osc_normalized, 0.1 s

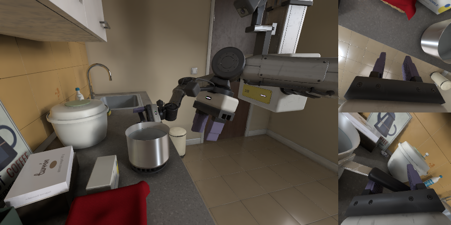R 746 27 141, 98 19 -1, 12 -60 79, 57. L 574 380 223, 33 9 -94, 27 -96 0, 42. Base. Camera 742 707 407, -20 -92 -34, -98 22 -1

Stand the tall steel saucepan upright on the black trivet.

[0.001, -0.003, -0.011, -0.007, -0.004, -0.004, -0.04, 0.000, 0.000, 0.000, 0.000, 0.000, 0.000, 0.11, 0.000, 0.000, 0.000]
